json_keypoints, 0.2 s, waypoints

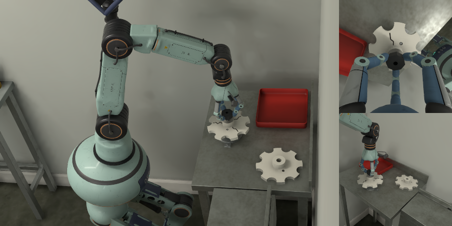R 383 76 111, 0 0 -100, -100 -1 0, 35, tips 0 -25 146, 22 13 145, -22 14 146. Camera 685 -1325 1425, -26 70 -66, 96 21 -16
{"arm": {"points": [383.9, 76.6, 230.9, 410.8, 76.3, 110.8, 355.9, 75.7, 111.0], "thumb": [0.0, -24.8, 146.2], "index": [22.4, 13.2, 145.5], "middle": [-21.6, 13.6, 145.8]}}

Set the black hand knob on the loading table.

{"arm": {"points": [383.9, 76.6, 245.9, 403.3, 76.2, 125.8, 363.4, 75.8, 126.0], "thumb": [0.0, 1.3, 132.1], "index": [-7.8, -6.5, 125.5], "middle": [10.1, -6.3, 124.0]}}
